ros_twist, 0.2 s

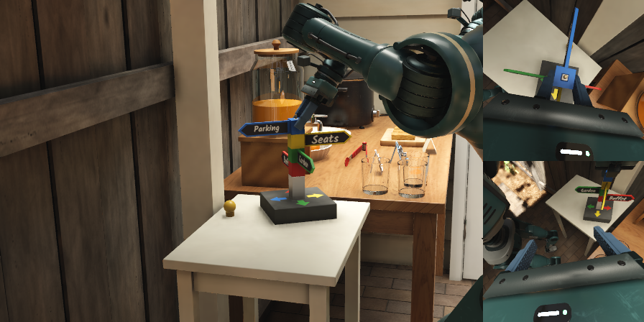R 341 -191 342, -1 79 -61, 100 2 0, 110. L 547 103 234, 23 54 -81, 92 -40 -1, 33. Base. Camera -693 1108 529, 81 -54 -24, -56 -82 -3

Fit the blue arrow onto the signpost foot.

right_twist: {linear: {x: 0.000, y: 0.000, z: 0.000}, angular: {x: 0.00, y: 0.00, z: 0.00}}
right_gripper: {position: 0.110}
left_twist: {linear: {x: 0.000, y: 0.000, z: 0.000}, angular: {x: 0.01, y: -0.01, z: 0.00}}
left_gripper: {position: 0.055}
cmd_vel: {linear: {x: 0.000, y: 0.000}, angular: {z: 0.00}}
